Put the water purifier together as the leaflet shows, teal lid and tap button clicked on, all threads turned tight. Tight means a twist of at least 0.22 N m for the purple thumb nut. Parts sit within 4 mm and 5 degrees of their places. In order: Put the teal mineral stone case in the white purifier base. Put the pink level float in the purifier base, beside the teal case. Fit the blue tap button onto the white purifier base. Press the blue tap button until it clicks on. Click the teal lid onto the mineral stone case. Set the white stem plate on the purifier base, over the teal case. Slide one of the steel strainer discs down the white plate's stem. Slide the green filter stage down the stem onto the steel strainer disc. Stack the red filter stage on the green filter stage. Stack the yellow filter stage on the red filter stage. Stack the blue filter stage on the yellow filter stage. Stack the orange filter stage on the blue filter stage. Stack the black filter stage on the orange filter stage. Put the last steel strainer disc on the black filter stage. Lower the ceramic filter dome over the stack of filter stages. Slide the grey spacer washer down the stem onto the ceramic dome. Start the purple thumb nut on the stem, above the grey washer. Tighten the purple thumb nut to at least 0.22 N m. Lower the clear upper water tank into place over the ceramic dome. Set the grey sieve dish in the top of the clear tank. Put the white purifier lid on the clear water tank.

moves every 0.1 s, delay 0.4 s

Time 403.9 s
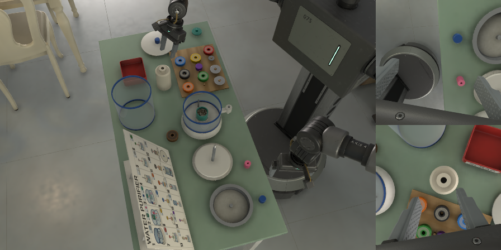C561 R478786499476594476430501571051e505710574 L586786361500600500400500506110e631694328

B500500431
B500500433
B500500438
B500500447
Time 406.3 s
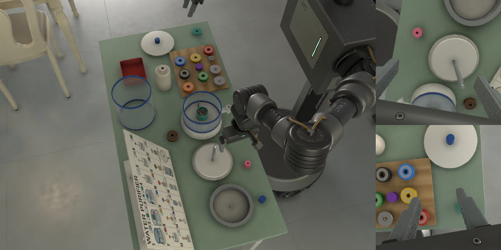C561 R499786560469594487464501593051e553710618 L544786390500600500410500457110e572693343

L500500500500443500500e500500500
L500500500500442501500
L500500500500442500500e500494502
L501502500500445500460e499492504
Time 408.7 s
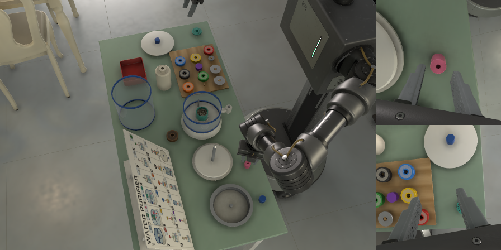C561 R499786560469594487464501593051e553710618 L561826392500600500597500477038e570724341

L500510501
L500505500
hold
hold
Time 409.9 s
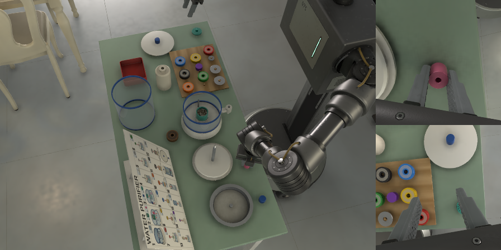C561 R499786560469594487464501593051e553710618 L561836392500600501597500477025e571731342

L493457510500496500500
L486454518500495500500e482463515
L482457524500494499500
L476462531500493499500
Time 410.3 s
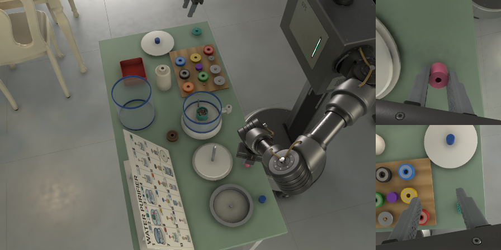C561 R499786559469594487464501593051e553710618 L561830392500600501598500478024e571728341

L473468536500492499500
L470475539500492500500
L468481542500492500500
L467486543500492500500e475489543
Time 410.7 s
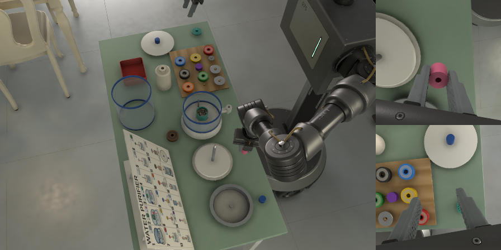C561 R499786560469594487464501593051e553710618 L555813400500600501599500485024e565715346

L467490544500491500500e477491544
L467493543500491501500
L467496543500492501500
L467499544500492500500
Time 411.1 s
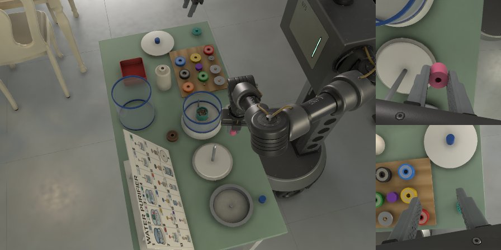C561 R499786560469594487464501593051e553710618 L543803416500600500600500497024e554707361

L467502544500491500500
L467504544500491501500
L468506541500491501500
L472509535501491501500e494508542
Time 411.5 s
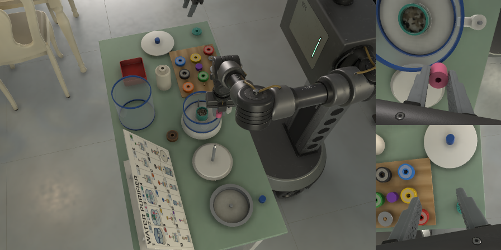C561 R499786560469594487464501593051e553710618 L531800432500600500600500508024e545705379

L478512528501492501500e497510536
L487514516500494501500
L495516506
L498510501
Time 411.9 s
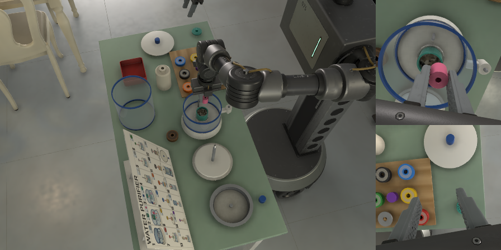C561 R499786560469594487464501593051e553710618 L516802452501600500598499522024e540708399

hold
L500500499
hold
hold
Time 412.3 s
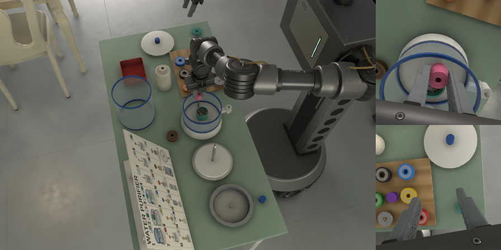C561 R499786560469594487464501593051e553710618 L511808458500600500596500529024e539713410

L500503500
L501506499
L501507499
L501507499
L500506500
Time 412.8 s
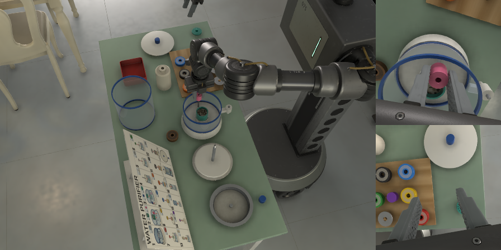C561 R499786560469594487464501593051e553710618 L511808458500600500596500528024e539714410

L500506500
L500508500
L500513500
L500521500
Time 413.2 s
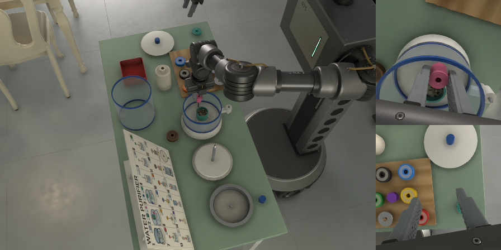C561 R499786560469594487464501593051e553710618 L511811458500600500596500528024e539715410

L500527500
L500525500
L501519500
L501509500
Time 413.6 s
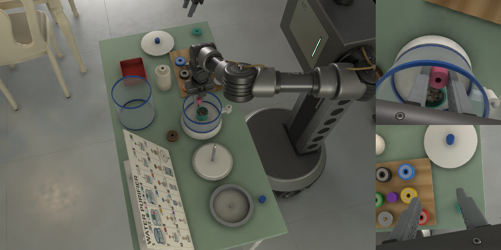C561 R499786560469594487464501593051e553710618 L511816458500600500596500528024e539718411

L500503500
hold
hold
L500501500500500500510
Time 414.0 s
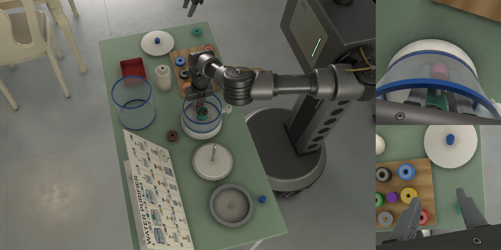C561 R499786560469594487464501593051e553710618 L511825458500600500596500528024e540725412

hold
hold
hold
L500497499
L500487499
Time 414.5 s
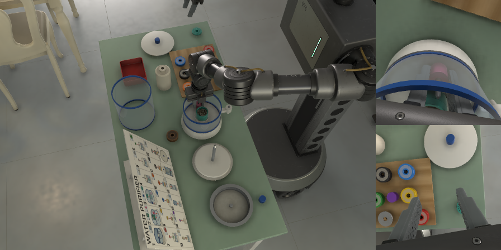C561 R499786560469594487464501593051e553710618 L511825458500600500596500528024e540726413

L500474500
L500460500e498469494
L502452498500499500500
L508456487500496500500
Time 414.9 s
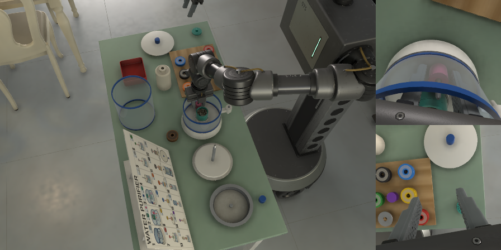C561 R499786560469594487464501593051e553710618 L511825458500600500596500528034e540726413

L516466474500492499508
L523481461500491499500e506479456
L527492454500491499500e509480451
L530500451500491499500e511489450
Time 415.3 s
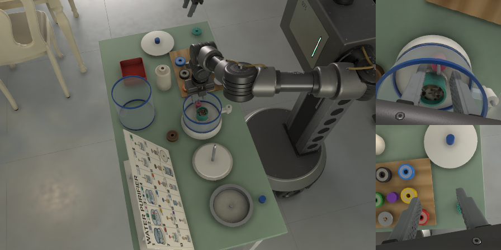C561 R499786560469594487464501593051e553710618 L511813458500600500596500528034e539715410

L530503452500491500500
L531506451500492500500
L530508451500492499500
L529508452500493499500
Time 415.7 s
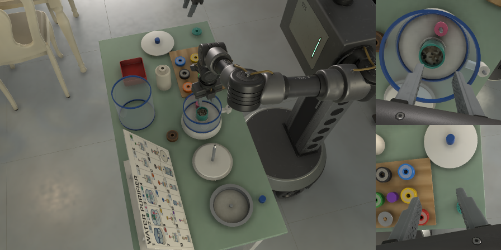C561 R499786559469594487464501593051e553710618 L519801444500600500592500539042e541706393

L529509452500493499500e524503455
L529509453500493500500
L529510453500492500500
L529511453500493500500e534512456
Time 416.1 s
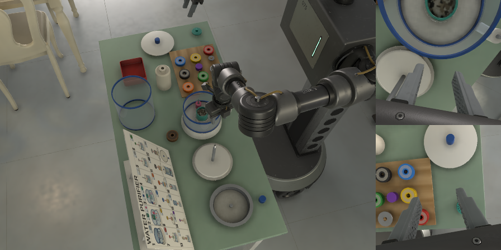C561 R499786560469594487464501593051e553710618 L532803424500600500587500550042e548706372

L529512453500493499500e537513458
L529513453499493499500
L528514454499493500500
L528515454500492500500
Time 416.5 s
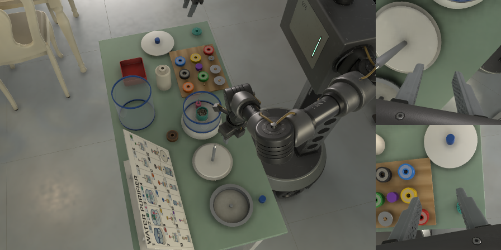C561 R499786560469594487464501593051e553710618 L543807405500600500581500559042e559709353

L529516454500492500500
L528517454500492500500
L527519455500492500500
L524520460500492500500e544508481
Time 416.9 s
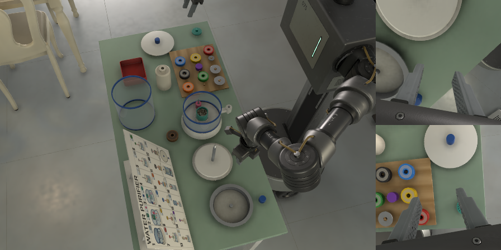C561 R499786559469594487464501593051e553710618 L555812386500600500575500567042e575714337

L521520466499493500500e534506487
L515519475499494500500
L509518484500495500500
L504512492500497500500
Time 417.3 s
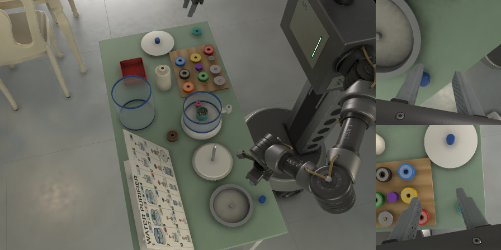C561 R499786559469594487464501593051e553710618 L565818369500600500568500574042e596718324

hold
hold
hold
hold
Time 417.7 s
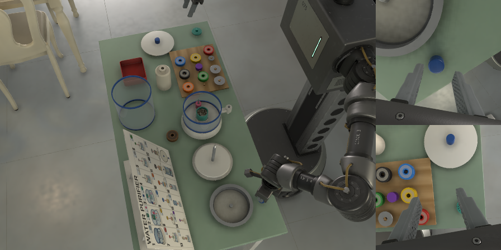C561 R499786559469594487464501593051e553710618 L572826357500600500560500580042e607722320

L500511500500499500500
L500522501
L500524501
L500518500
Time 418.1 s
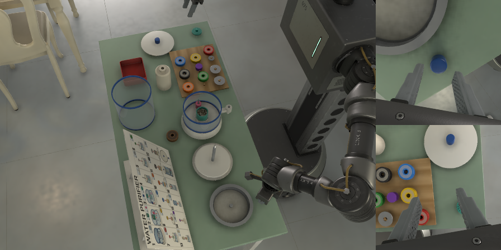C561 R499786560469594487464501593051e553710618 L573828355500600500559500581042e607722320

L500510500
hold
hold
L500499500500500500472
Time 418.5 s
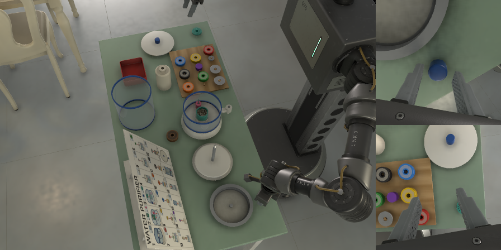C561 R499786559469594487464501593051e553710618 L573835356501600500558500581042e605726321

hold
L500500500
hold
L500499500
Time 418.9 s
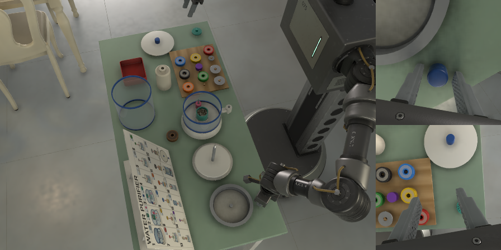C561 R499786560469594487464501593051e553710618 L573837356500600500558500581042e605728321

L499490502
L498480507
L494472521
L490470534e473486508
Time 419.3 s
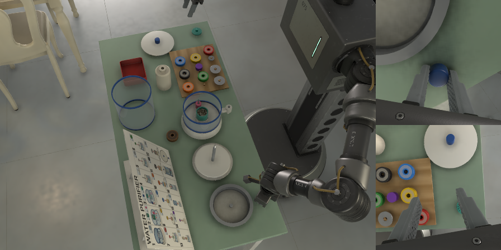C561 R499786560469594487464501593051e553710618 L573837356500600500558500581026e605728321

L486472545e458486515
L485476550
L484480552
L485483553
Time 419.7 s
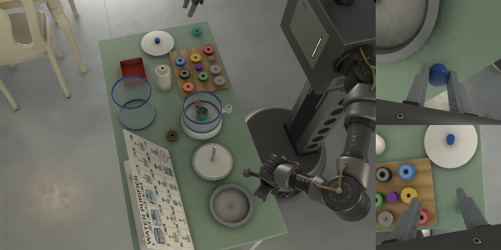C561 R499786559469594487464500593051e553710618 L571829361500600500558500581026e604725321

L484485554
L484487555e447493544
L483488555e450491549
L484489555e455493552
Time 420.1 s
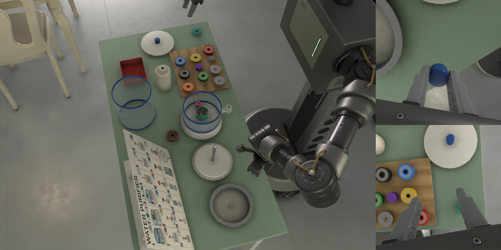C561 R499786560469594487464501593051e553710618 L565819381500600500558500581026e585720330

L484491555e460494552
L484492555
L483494555
L483495555
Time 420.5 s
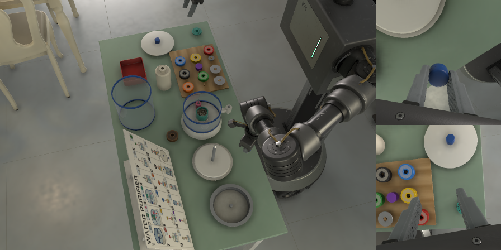C561 R499786560469594487464501593051e553710618 L559814404500600500558500581026e563718347

L484498555
L485500553
L486503547e488504545
L488506539e491504540
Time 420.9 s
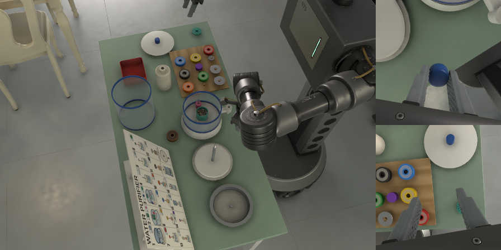C561 R499786560469594487464501593051e553710618 L552811426501600500558500581026e549716369

L492510527
L495512517
L497508507
hold
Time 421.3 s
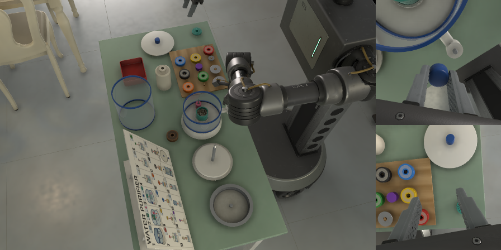C561 R499786560469594487464501593051e553710618 L546812447501600500558500581026e542717390

L500500499
hold
hold
L501504500500500501500
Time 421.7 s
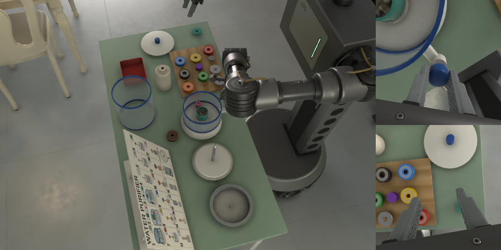C561 R499786560469594487464501593051e554711618 L544815453500600500558500581026e540720399

L501509500
L501511500
L500510500
L500508500
L500507500
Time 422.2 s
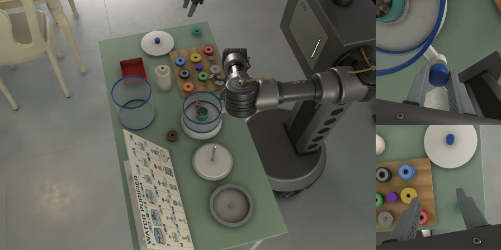C561 R499786560469594487464501593051e554711618 L544816453500600500558500581026e540721399

L500508500
L500510500
L500511500
hold
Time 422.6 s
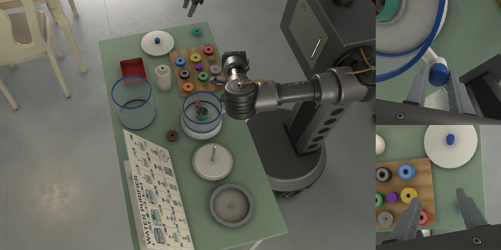C561 R499786560469594487464501593051e554711618 L544820453500600500558500581026e540724399

hold
L501505500500500499512
L501499500
L502490500
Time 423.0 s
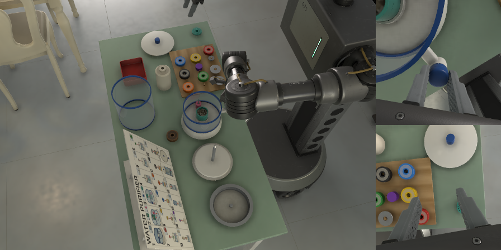C561 R499786560469594487464501593051e553711618 L544820453499600500558501581026e540724399

L502482500
L502484500
hold
L500499500
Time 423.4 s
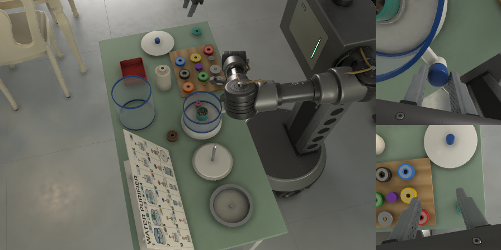C561 R499786560469594487464501593051e554711618 L544819453500600500558500581037e540724399

L500500500500500500462
L500500500
hold
hold
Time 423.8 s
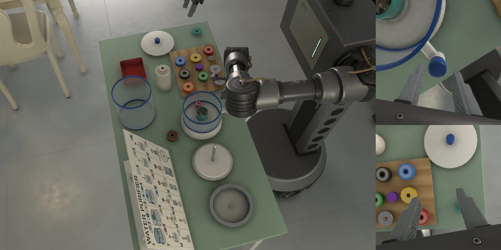C561 R499786560469594487464501593051e554711618 L545814453500600500558500581038e540720399

hold
hold
hold
L500503500
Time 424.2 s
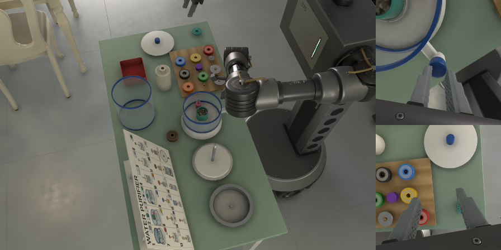C561 R499786560469594487464501593051e554711618 L545814453500600500558500581020e540720399

L500506500
L499507499
L498507499
L497509499
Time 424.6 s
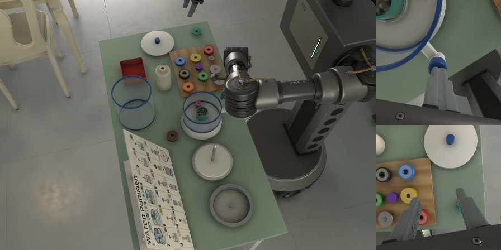C561 R499786560469594487464501593051e554711618 L545814453500600500558500581000e540720399

L496512498
L495514498
L494517498
hold
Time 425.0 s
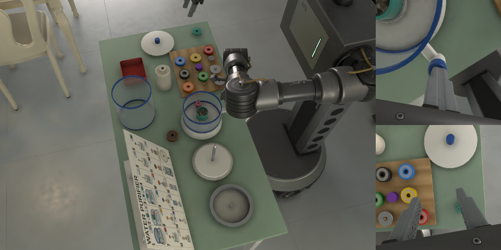C561 R499786560469594487464501593051e554711618 L545816453500600500558500581000e540721399

L493516498
hold
hold
R500513505502499496481 L497508499500500501540e500502501
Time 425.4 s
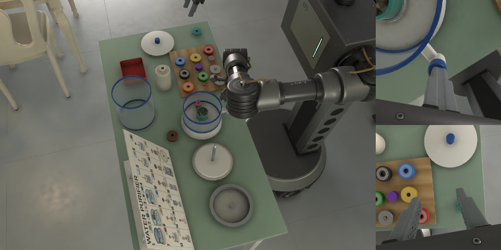C561 R500785560468594487464501593051e554711618 L545816453501600500558500581000e540722399

R504527512503498493500 L500500499500499502500e500496500
R508541519504497491500 L500490495501498503500e500488496
R513547524505497490500e501510501 L499480488501497504535e502482485
R517550525505497490500e496513499 L498473474502496505500
R516550524505497490500 L496471462502494505500
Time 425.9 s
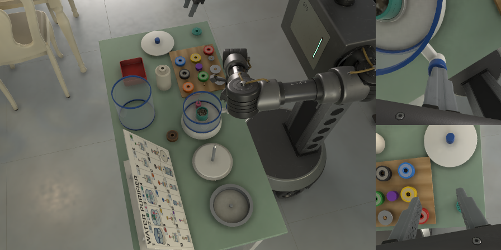C561 R500787560470595488464500593051e553711618 L545816453501600500558500581000e540722399

R515549523505497490500 L494475453503493505500
R512545521505497491500 L493477450503494505500
R510536516504498492500 L493478449502494506500
R508526511503499493500 L494479449502494506500
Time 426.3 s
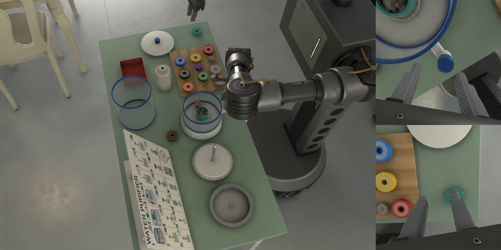C561 R504805569484598493460500591032e552715617 L544809448496600501555501583049e541715392

R504514506502499496500 L494480448502494505500e534485446
L494482447502494505500e539487446
R500500500 L494483448502494505500e542491449
L493484448502494505500e546494451
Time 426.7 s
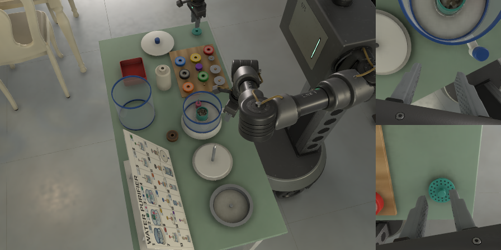C561 R510824578497600499456500590032e548720614 L541800429488599505547502588049e549708370

L493484448503494506500e550497455
L493486449503494506500e550500461
L494488452502494506500
L494491457502494505500
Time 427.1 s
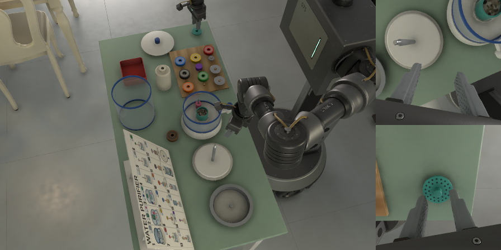C561 R511827579501600500455500589032e546722613 L539792407480598506540502592049e564703348

L495495467502495505500
L496499476502495504500
L498501487
L499501495500499501500
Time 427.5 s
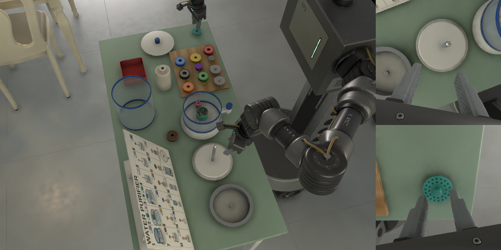C561 R511827579501600500455500589032e546722613 L536786387471595508532501595049e585702331

hold
hold
hold
R502510499
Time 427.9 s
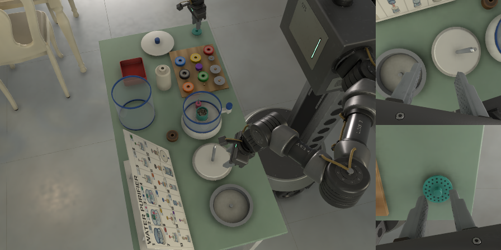C561 R511827579501600500455500589032e546722613 L534785376466594509525500597049e595705325

R503520499
R503523500499500501500
R501517500499500501500
R501509500
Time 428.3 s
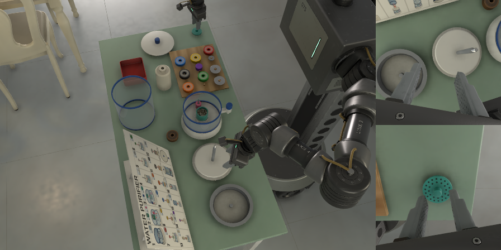C561 R511827579501600500455500589032e546722613 L534785376466593509525501597049e595705325

hold
hold
R500500500500500500468
hold
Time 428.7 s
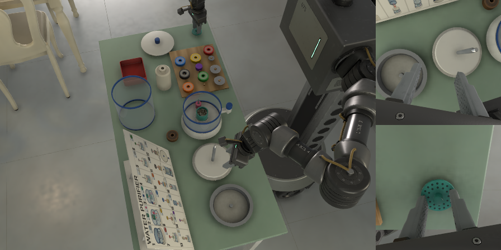C561 R511835579500600500455500589032e545725612 L534785376466594508525501597049e595705325

hold
hold
hold
hold
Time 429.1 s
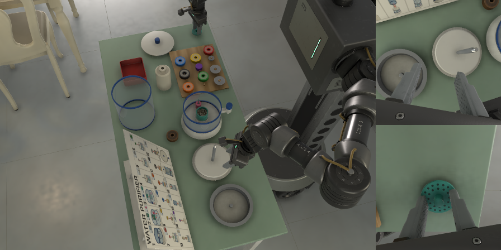C561 R512836579500600500455500589032e545726612 L534785376466593509525501597049e595705325

R500498499
R500490496
R500480491500499500500
R501473477500497500500e493486496
R502470463500497500500e485486489
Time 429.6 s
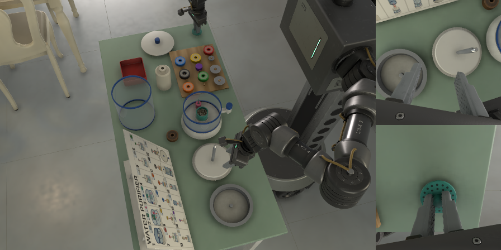C561 R512836579500600500455500589012e545726612 L534785376466593509525501597049e595705325

R501471453501497500500
R501474448500497499500
R501477446500497499500
R502479446500497499500
